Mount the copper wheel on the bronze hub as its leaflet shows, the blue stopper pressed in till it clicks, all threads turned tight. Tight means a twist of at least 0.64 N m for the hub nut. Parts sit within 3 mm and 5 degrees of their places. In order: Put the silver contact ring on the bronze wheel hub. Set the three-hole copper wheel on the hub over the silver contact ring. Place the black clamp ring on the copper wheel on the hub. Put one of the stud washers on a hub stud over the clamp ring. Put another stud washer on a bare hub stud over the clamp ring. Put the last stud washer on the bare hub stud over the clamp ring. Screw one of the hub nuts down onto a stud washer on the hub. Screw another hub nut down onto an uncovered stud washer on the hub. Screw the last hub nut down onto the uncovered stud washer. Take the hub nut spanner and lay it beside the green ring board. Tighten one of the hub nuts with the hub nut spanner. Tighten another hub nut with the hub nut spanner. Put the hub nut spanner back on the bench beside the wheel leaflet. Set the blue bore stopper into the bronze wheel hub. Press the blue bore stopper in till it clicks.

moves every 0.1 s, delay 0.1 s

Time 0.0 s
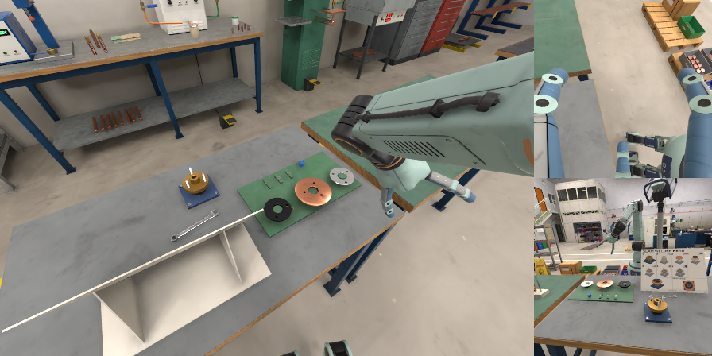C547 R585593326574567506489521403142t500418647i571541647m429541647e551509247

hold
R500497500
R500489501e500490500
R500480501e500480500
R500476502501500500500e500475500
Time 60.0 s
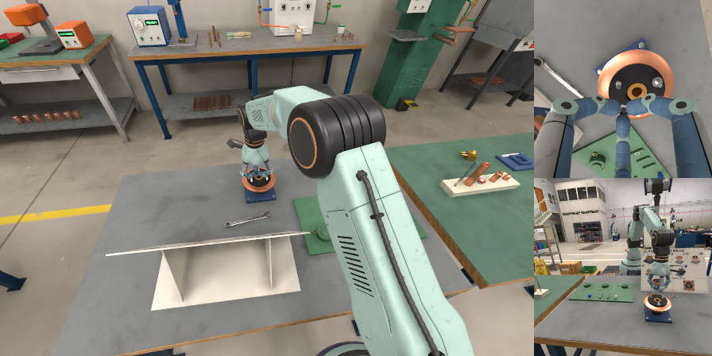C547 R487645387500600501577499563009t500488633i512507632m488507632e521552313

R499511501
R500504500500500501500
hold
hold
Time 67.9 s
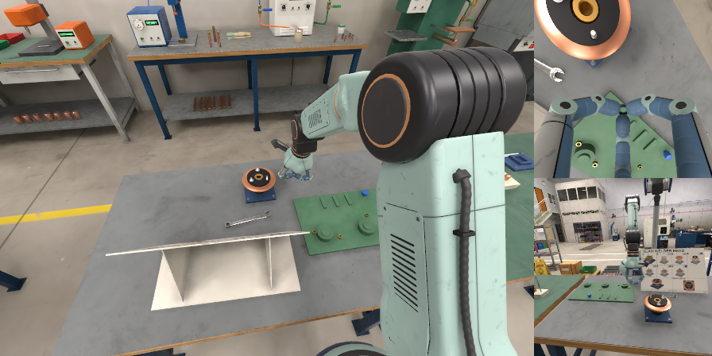C547 R518642385496597522587492549010t500487633i511507632m488506632e538532302

R452507516484487496500
R459510514485489497500
R474514508490493498500
R489517503496497499500
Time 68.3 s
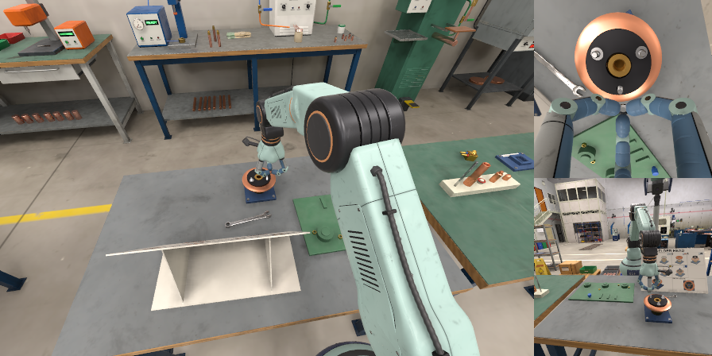C547 R501646390500600501577499563010t500487633i511507632m488506632e528549314

R498510500
R500503500500500501500
hold
hold
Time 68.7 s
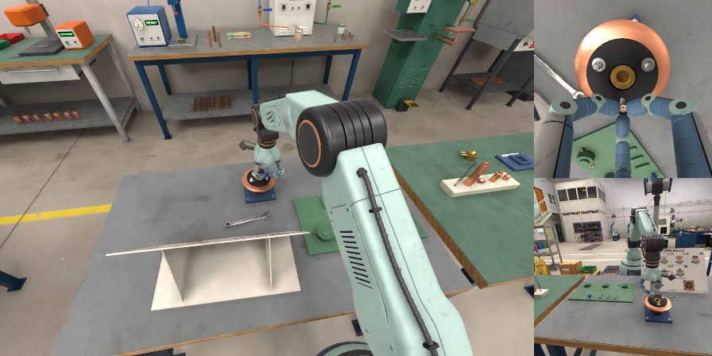C547 R501649390500600500577500564010t500487633i511507632m488506632e527551315

R500502500
R500505500
R500506500
R500505500
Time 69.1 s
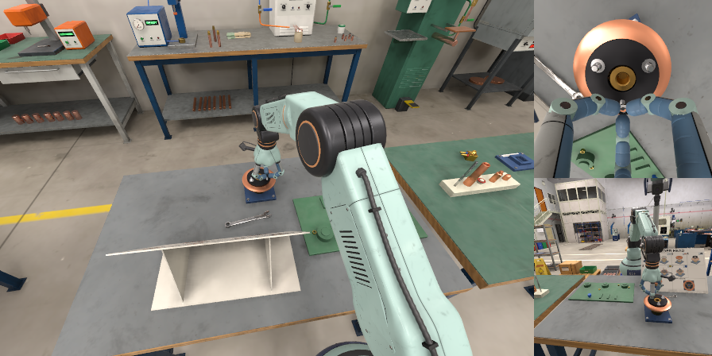C547 R501650390500600500577500564010t500487632i511507632m488506632e527551316

Rm505499498
hold
hold
R500505500
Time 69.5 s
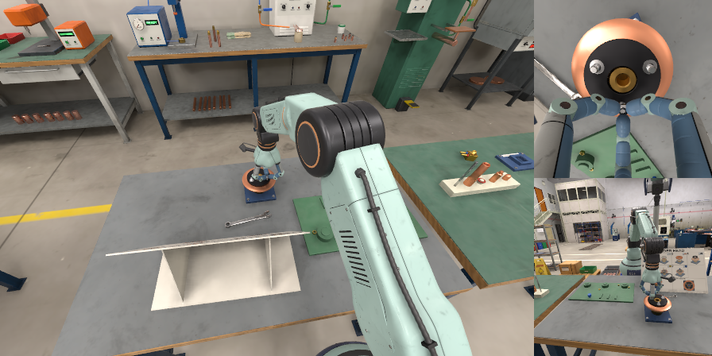C547 R501651390500600500577500564010t500487632i511507632m489507632e527551316

R500508500
R500506500
hold
hold
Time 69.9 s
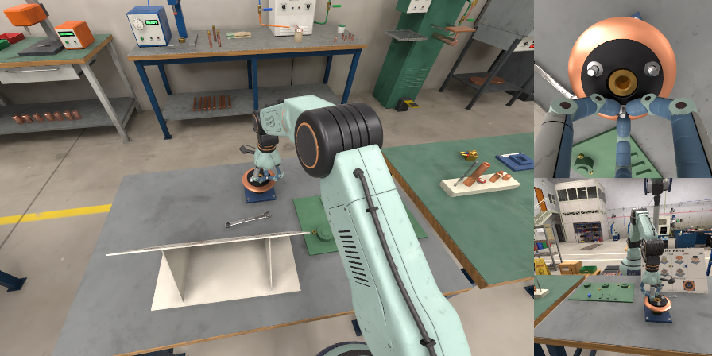C547 R501653390500600500577500564010t500487632i511507632m489507632e527552316

Rt500502499i497498498m503498498
Rt500501499i499499499m501499499
Rt500499500i501501500m499501500
Rt500497500i503502500m497502500
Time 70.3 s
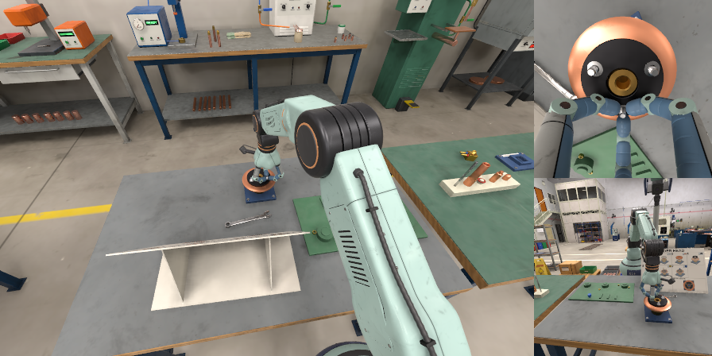C547 R501653390500600500577500564010t500487632i511507632m489507632e527552316

Rt500494500i505503500m495503500
hold
Rm497501500
hold
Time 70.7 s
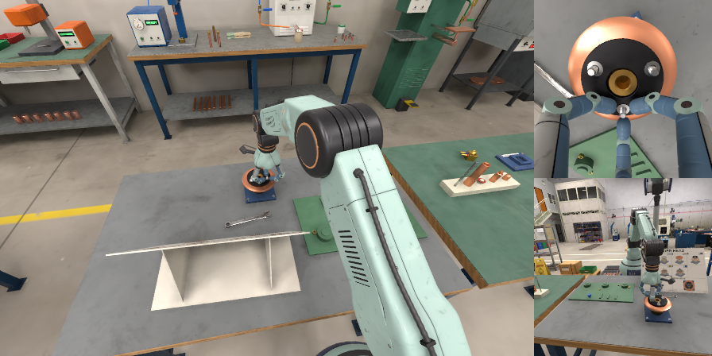C547 R501653390500600500577500564021t500481632i516510632m484510632e527552316

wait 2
R501490500
R503479499501498500500
R514476495504493500500
R528479491507487499500
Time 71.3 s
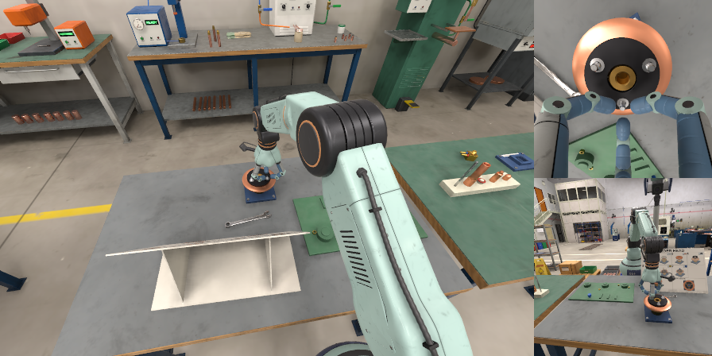C547 R502647390500600502575499566021t500481632i516510632m484510632e529547313

R540485487510480499500
R548492483512476498500
R552496482512475496500
R552498482512475495500
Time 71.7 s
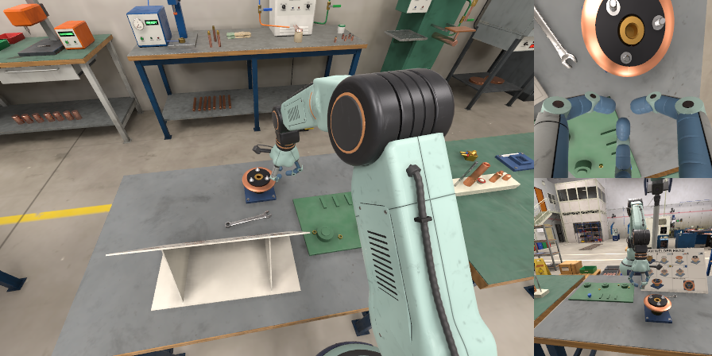C547 R520642384499598517552486584021t500481632i516510632m484510632e539531301

R552498482510476494500
R551498483507476493500
R552499483504475492500
R552500484500476492500
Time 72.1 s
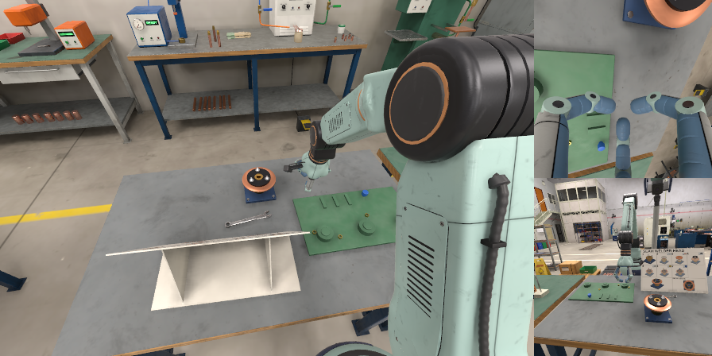C547 R543641377498595530516470594021t500481632i516510632m484510632e549524292

R552501484496476492500
R551503484493475492500
R551502485490475492500
R551503485488475493500
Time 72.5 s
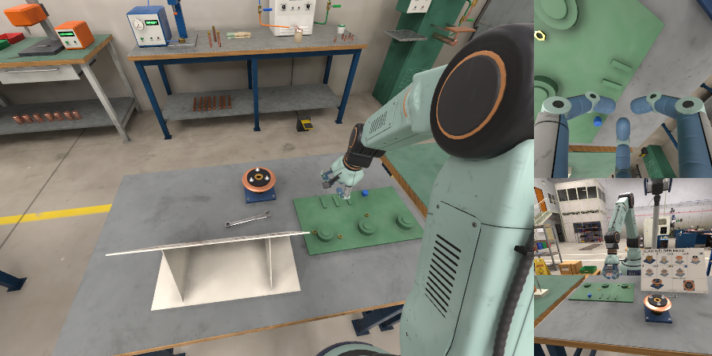C547 R563642370498597526482474595021t500481632i516510632m484510632e555523291

R551508486487475495500
R548515487487477496500
R538527489489482497500
R527536492492487498500
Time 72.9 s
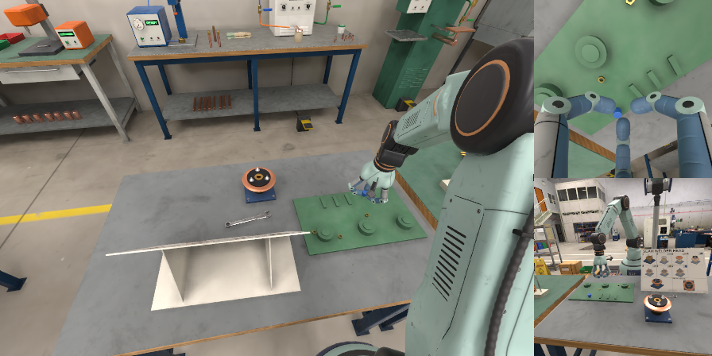C547 R587647363499600506445495583021t500481632i516510632m484510632e566529299

R515534496496492499500
R505525499499497499500
R501513499
hold
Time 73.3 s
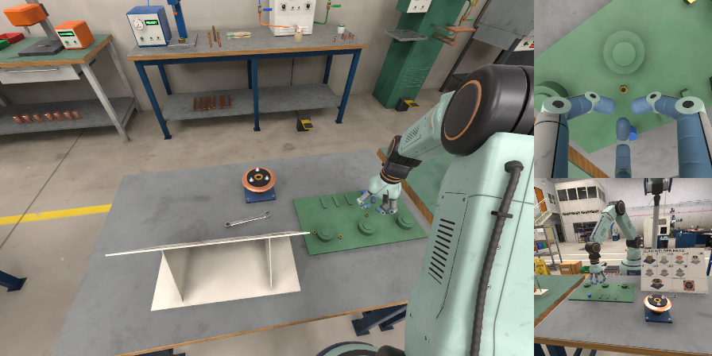C547 R592660361500600500436500577021t500481632i516510632m484510632e570535304

hold
hold
R499508500500497500500
R498516500500494500500
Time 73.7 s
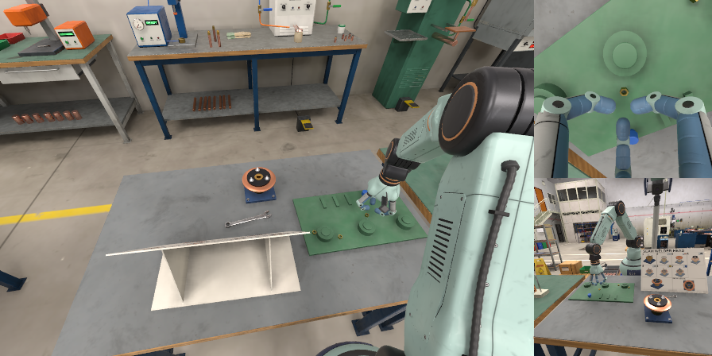C547 R592661361500600500435500576021t500481632i516510632m484510632e570536305

R498520500500493500500
R499520500500494500500
R499517500500496500500
R500513500
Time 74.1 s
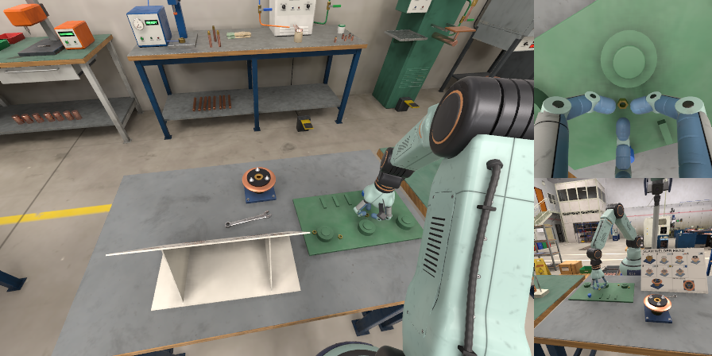C547 R592669361500600500429500570021t500481632i516510632m484510632e571540309

R500507500
hold
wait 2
Rt500506500i496498500m504497500
hold
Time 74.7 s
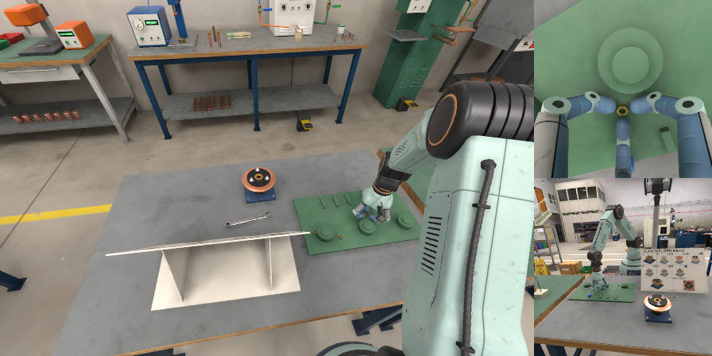C547 R592671361500600500429500570020t500482632i516509632m484509632e571541310

Ri496498500
Rt500504500i496497500m504498500
Rt500504500i496497500m504498500
Rt500504500m504498500
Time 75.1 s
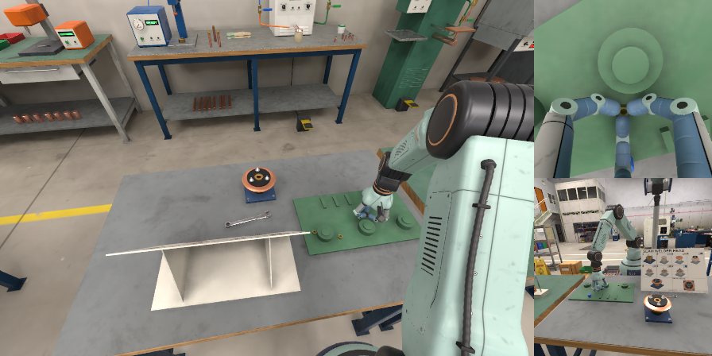C547 R592671361500600500429500570009t500488633i511507633m489506633e571541310

Rt500500499i498499498m502499498
Rt500502497i496498496m504498496
hold
hold
Rt500502499i497498498m503498498
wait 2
R500489500
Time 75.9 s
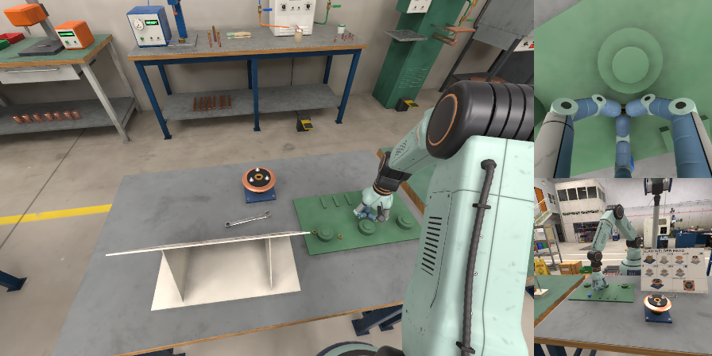C547 R592671361500600500429500570008t500489632i511506632m489506632e571541310

R500475500
R497461501501497500500
R491453503502494500500t500503498i496497497m504497497
R480453508504486500500i495497497m505497497
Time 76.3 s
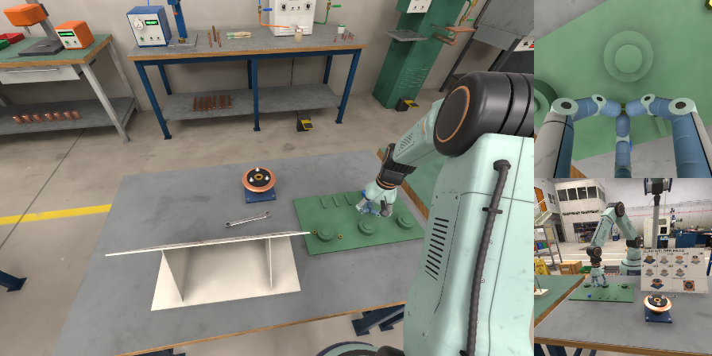C547 R591659361500600502427499568008t500489632i511506632m489506632e568533302

R469460512507478499500
R459472516509471498500
R452483518511467497500
R449492520512465496500
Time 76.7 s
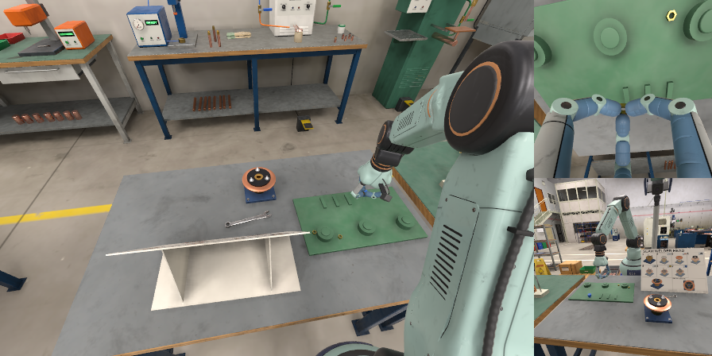C547 R576643368500599513407495537007t500489632i511506632m490506632e559525294

R448496520512464494500
R448498520511464492500
R448499520509465491500
R447499521506465490500
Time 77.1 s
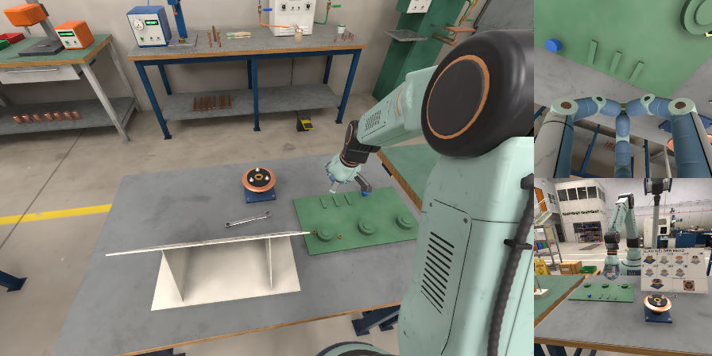C547 R553642376499596529401503484007t500489632i511506632m490506632e550524294

R447500521502465490500
R448501521499465490500
R448501522496465490500
R448501522493465490500
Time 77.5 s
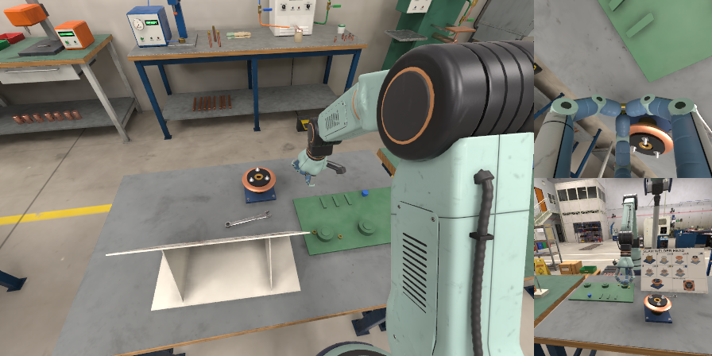C547 R530641386498596529425518436007t500489632i511506632m490506632e541530300

R448502522491465491500
R448503522489464493500
R449503522489464494500
R452503522489466496500
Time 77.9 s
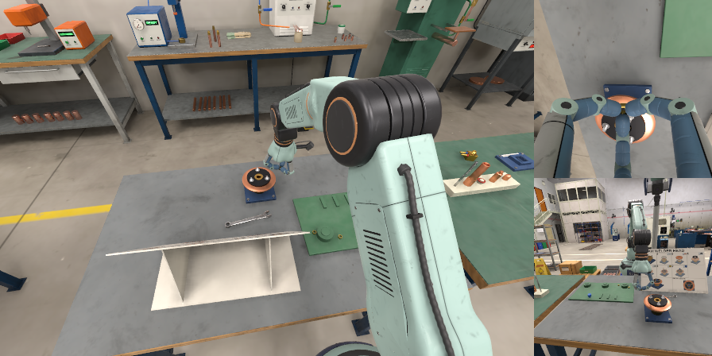C547 R507642395499599513472512405007t500489632i510506632m490506632e530546313

R456504519490469497500
R471511512494479499500
R486515506497490500500
R496510502
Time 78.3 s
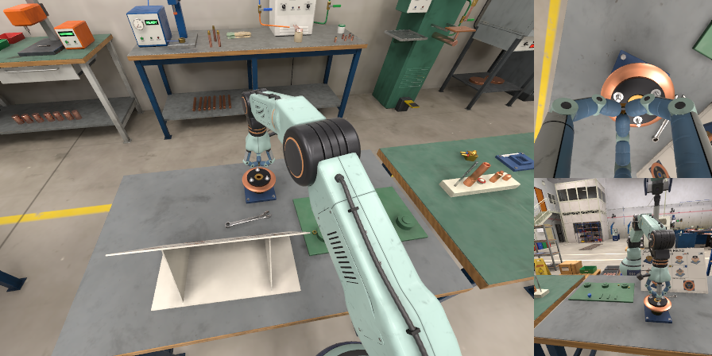C547 R492646401500600500511500401007t500489632i510506632m490506632e522566322

hold
hold
hold
R501500501
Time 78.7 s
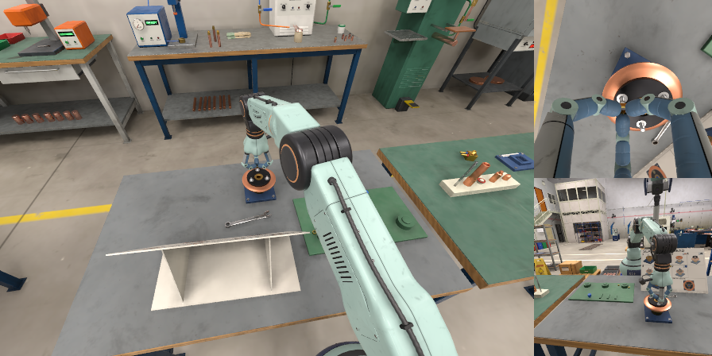C547 R491648401500600500512500401007t500489632i510506632m490506632e522566322

R501501501
R501503501
R501505502
R501506501
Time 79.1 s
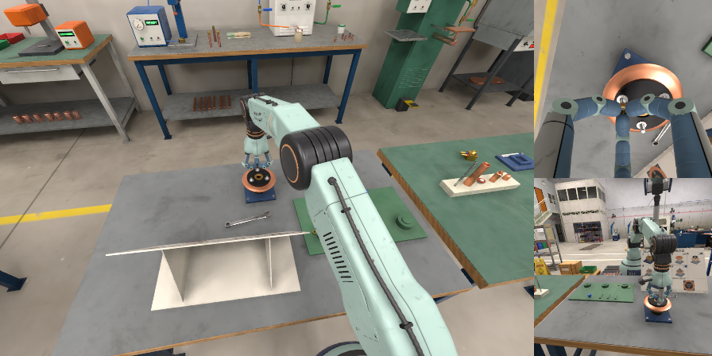C547 R491648401500600500512500401007t500489632i510506632m490506632e522567323

R500505500
R500503500
hold
Rt500502499i497499498m502498498
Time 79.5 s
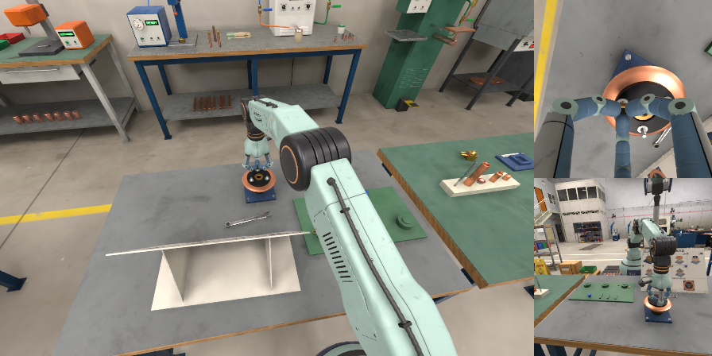C547 R491650402500600500512500401007t500489632i510506632m490506632e522568323

hold
hold
R500502500
R500503500
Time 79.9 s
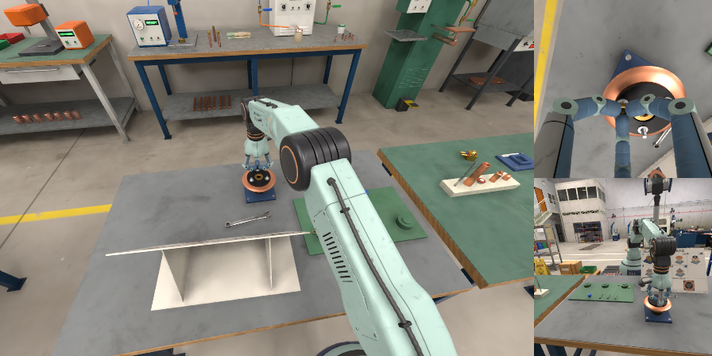C547 R491650402500600500512500401007t500489632i510506632m489506632e522568323

hold
Rm503497498
hold
hold
R500500500500523500500t500503498i496497498m505497497
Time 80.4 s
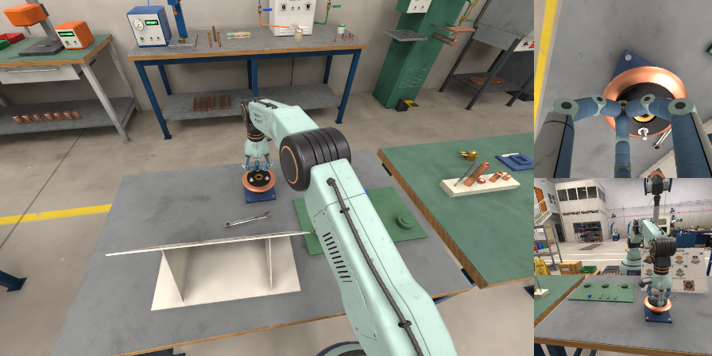C547 R491651402500600500512500401008t500489632i510506632m489506632e522568323

R500500500500546501500i496497497m505496496
R500500501500554501500i495497497m506496496
R500500501500555500500t500504497i494497496m506495495
R500500501500555500500t500505496i493496495m507495494
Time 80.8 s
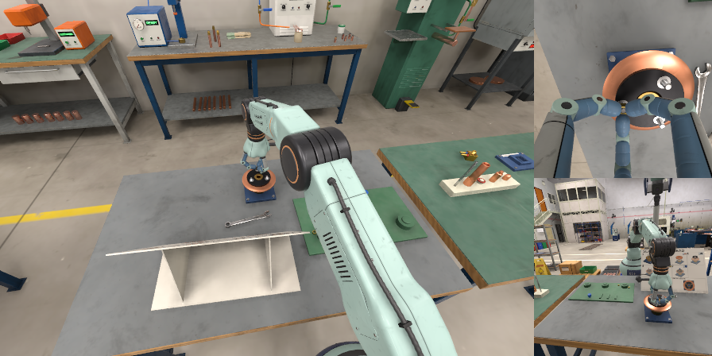C547 R491651402500600500440500420007t500489632i510506632m489506632e522568323

R500500501500555500500m508495494
R500500501500554500500
R500500501500555500500
R500500501500555500500
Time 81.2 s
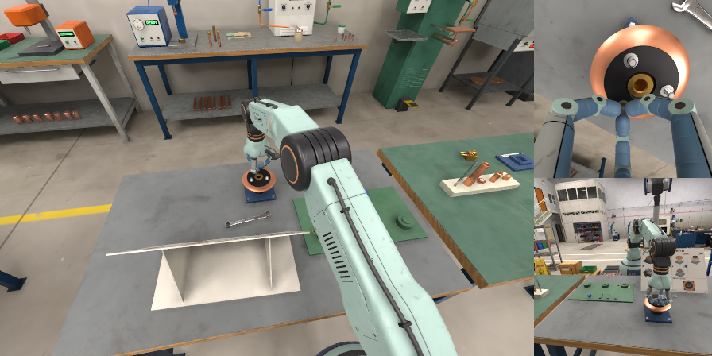C547 R491651402500600500401500489007t500489632i510506632m489506632e522568323

R500500501500555500500
R500500501500555500500
R500500501500555501500
R500500501501554501500
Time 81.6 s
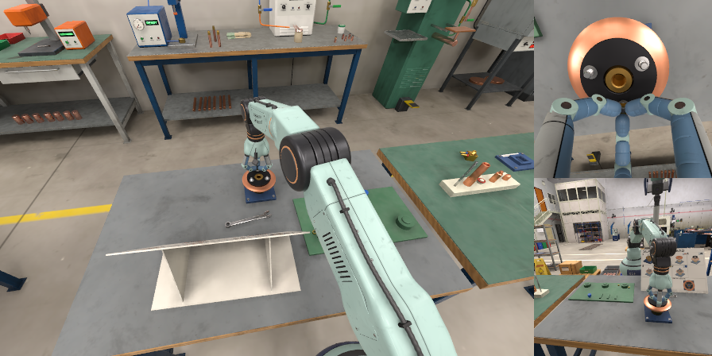C547 R491651401500600500425500566007t500489632i510506632m489505632e522568323

R501500501500555500500
R501500501500555500500
R501500501500555500500
R501500501500555500500
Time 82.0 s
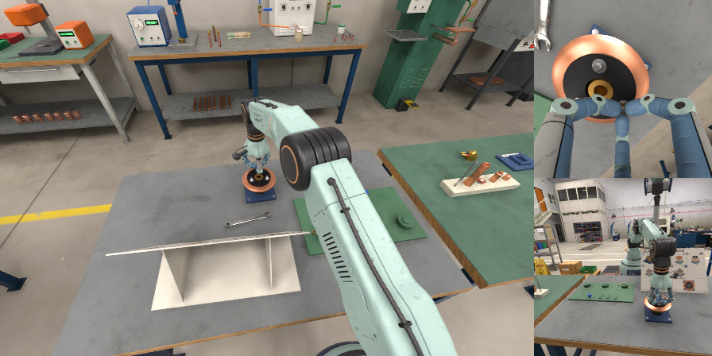C547 R491651401500600500498500600007t500488632i510506632m489505632e522568323

R501500501500555501500
R501500501500555501500
R501500501500555500500
R501500501500555500500
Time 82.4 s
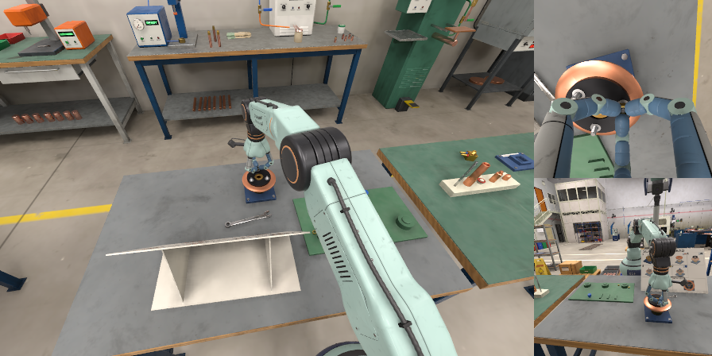C547 R491651401500600500573501569007t500488632i510505632m489505632e522568323

R501500501500555500500
R501500501500555500500
R501500501500555500500
R501500501500554500500
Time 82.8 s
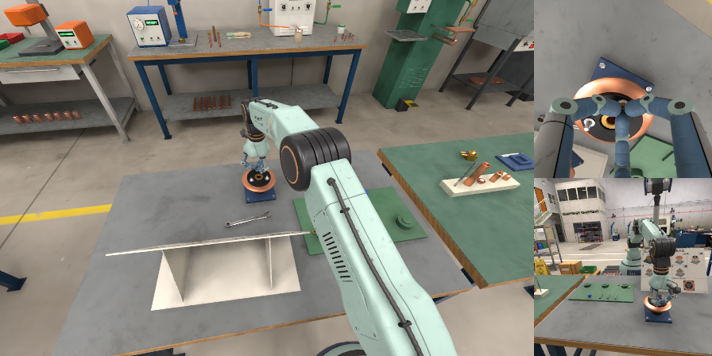C547 R491651402499600500600500491007t500488632i510506632m489505632e522568323

R501500501500554500500
R501500501500555500500
R501500501500551500500
R501500501500532500500
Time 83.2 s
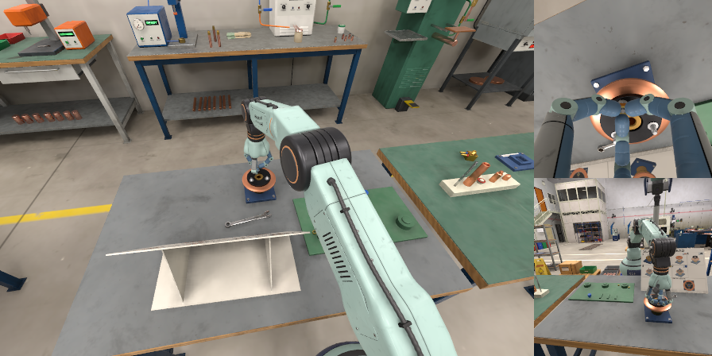C547 R491651402499600500563500422007t500488632i510506632m489505632e522568323

R501500501500511500500
hold
hold
Rt500504498i495497497m506496496
R501500501500495499500t500501499i498499499m502499499
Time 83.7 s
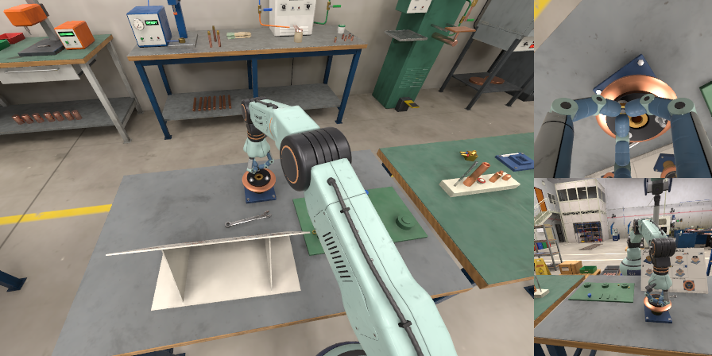C547 R491651402499600500555500416007t500488632i510506632m489505632e522568323

R501500501500475499500t500499500i501501500m499501500
R501501501500453500500t500496500i503502500m497502500
R500501501500444500500t500495500i505503500m496503500
R500501500500442500500i504502500
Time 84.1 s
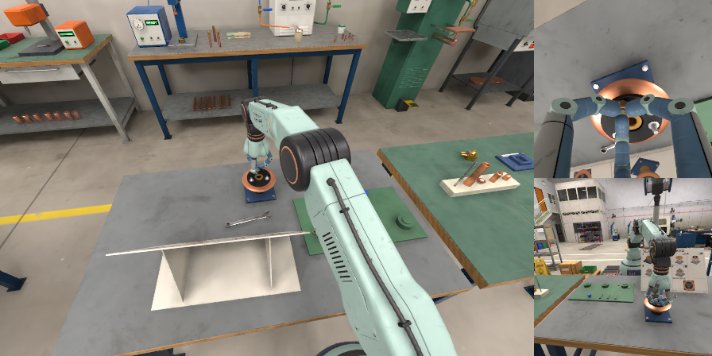C547 R492651402500600500587500450012t500486632i512507632m487506632e522568323

R500500499500442500500
R500500500500442500500t500499500
R500500500500442500500t500499501i501501501
R500500500500442500500m500501500
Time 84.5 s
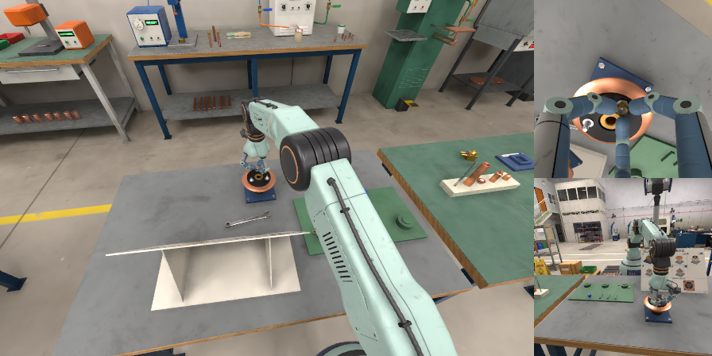C547 R491651402500600500594500535018t500483632i515508632m485508632e522568323

R500500500500443500500
R500500500500443500500
R500501500500443499500
R500500500500443499500
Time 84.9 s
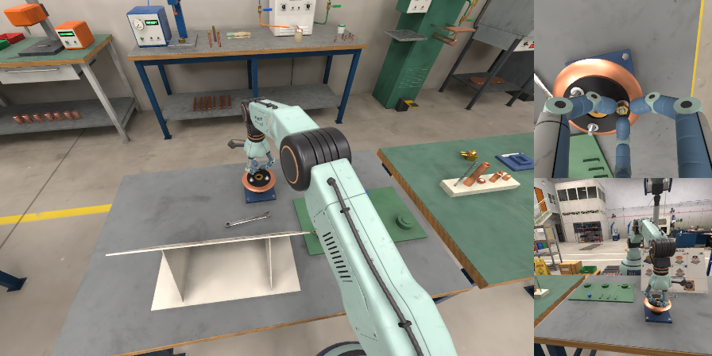C547 R491651402500600500534500594019t500482633i515509632m485509632e522568323

R500500500500442500500
R500500500500442500500
R500500500500442500500
R500500500500442499500
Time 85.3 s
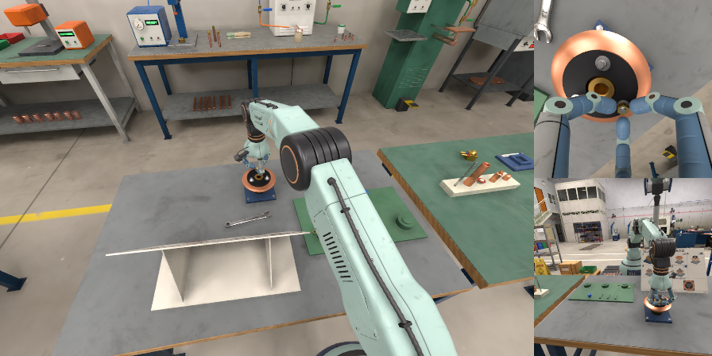C547 R491651402500600500449500586019t500482633i515509632m485509632e522567323

R500500500500443499500
R500501500500443500500
R500501500500443500500
R500500500500443499500
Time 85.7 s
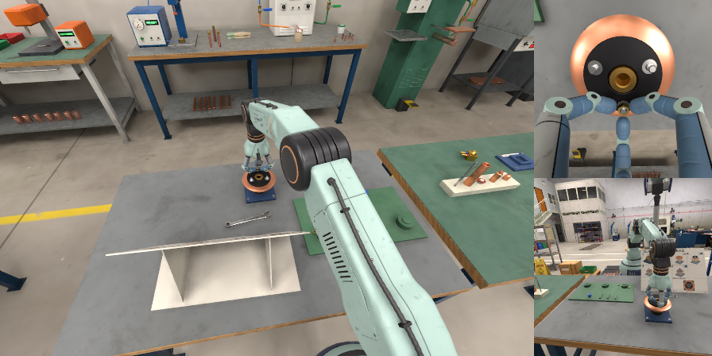C547 R492652402499600500401499517019t500482633i515509632m485509632e522568323

R500500500500442499500
R500500500500443500500
R500500500500443500500
R500500500500446499500
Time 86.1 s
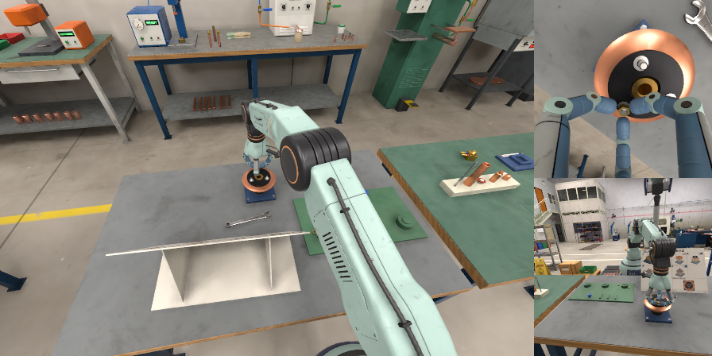C547 R491652402499600500423500436019t500482633i515509632m485509632e522568323

R500500500500466499500
R500500500500489500500
hold
R500500500500500500500
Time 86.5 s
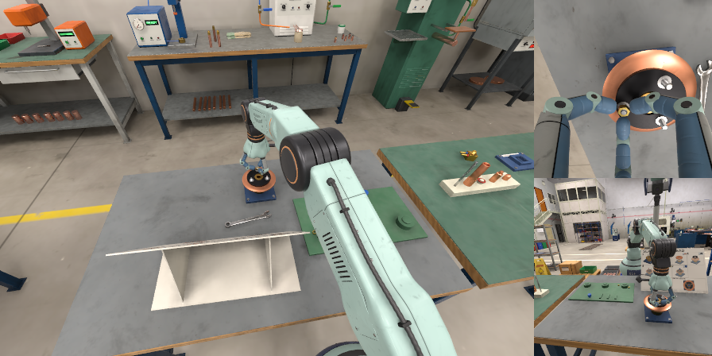C547 R492652402500600500455500411019t500482633i515509632m485509632e522568323

hold
Rt500505500i496497500m504497500
hold
Rt500505500i496497500
Rt500505500i496498500m504498500
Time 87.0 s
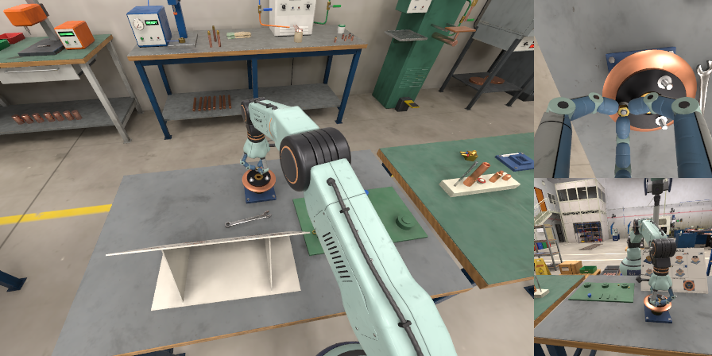C547 R491652402500600500455500411012t500487633i512507633m487507633e522568323

Rt500505500i499500500m500501500
Rt500501498i498499498m502499498
R500501500t500502496i494497495m506497495
Rt500504495i491495493m509494493
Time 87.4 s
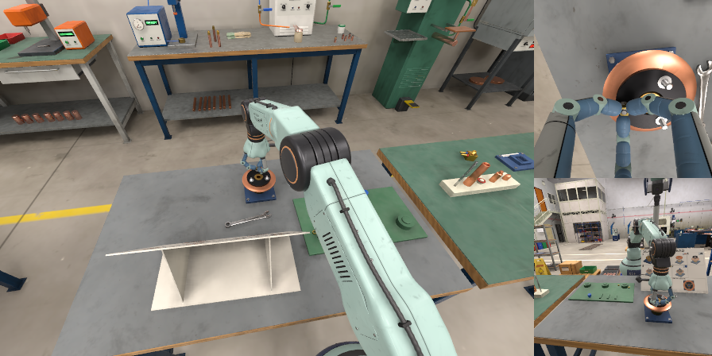C547 R491652402500600500455500411009t500489632i511506632m488507632e522568323

R500500500500504500500m509494494
R500500500500524500500t500505497i491495494
R500500500500546500500m509496494
R500500501500556501500
